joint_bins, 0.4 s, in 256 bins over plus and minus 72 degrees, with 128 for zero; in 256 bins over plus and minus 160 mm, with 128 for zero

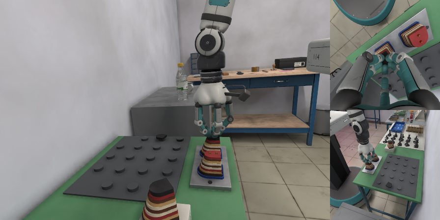R joints 10 29 134 0 16 -10, 412 -60 81, 0 0 -100, 100 0 0, 15, tips 0 -16 146, 15 -5 146, 9 13 146, -9 12 146, -15 -5 146. Torso joints 651. Base. Camera 417 496 303, 23 -94 -26, -97 -21 -9

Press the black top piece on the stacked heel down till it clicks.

128 123 129 127 132 128 57 128 120 128 136 125 128 134 135 128 123 135 128 121 126 128 129 128 128 128
